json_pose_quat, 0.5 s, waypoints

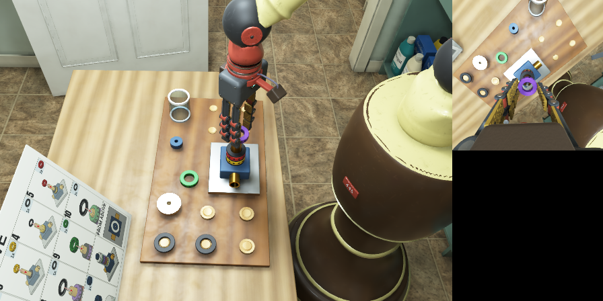R 487 -127 174, -1 1 -100, -91 -42 1, 43. Camera 777 374 864, -28 -53 -80, -91 42 4
{"arm": {"position": [0.487, -0.127, 0.174], "rotation": [0.001, 0.844, -0.537, -0.007], "gripper": 0.043}}

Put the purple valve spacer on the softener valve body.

{"arm": {"position": [0.488, -0.129, 0.147], "rotation": [0.000, 0.844, -0.537, -0.005], "gripper": 0.035}}
